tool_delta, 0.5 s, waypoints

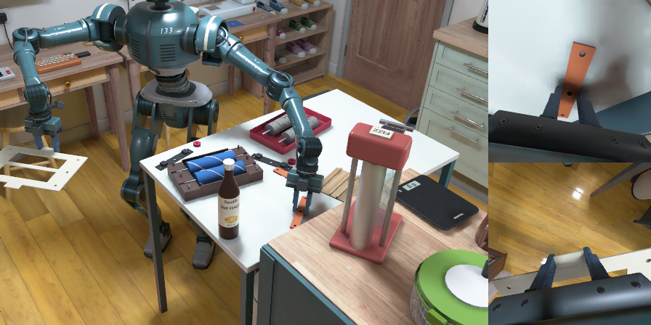R -647 991 1480, 0 100 -1, 97 -1 -23, 49. L 201 1083 1293, -9 96 -28, 95 -1 -33, 28. Base. Camera 1099, 1 57 82, 100 -2 0

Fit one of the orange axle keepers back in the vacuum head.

R500500499500499500490 L500500501500500500472 B500500500
